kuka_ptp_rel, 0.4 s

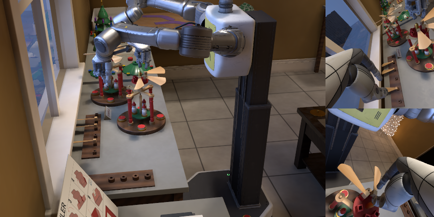R joints 89 54 -73 122 130 -62 -58, 444 -30 320, 1 5 -100, -72 70 2, 9, tips 16 33 134, 17 69 136, 7 47 80, -11 44 71. L joints 94 80 -84 108 124 -52 -30, 615 259 372, 0 0 -100, -34 94 0, 9, tips 15 -32 135, 16 -68 135, 7 -47 80, -11 -43 71. Torso joints 775. Base. Camera 543 1747 1015, -9 -88 -47, -99 12 -2

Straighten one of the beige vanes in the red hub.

R: PTP_REL {A1 1.96, A2 4.75, A3 -5.71, A4 6.70, A5 -6.61, A6 10.48, A7 15.01}
L: PTP_REL {A1 -0.04, A2 -0.06, A3 -0.02, A4 -0.07, A5 -0.01, A6 0.02, A7 -0.03}
L: GRIP(9.6)
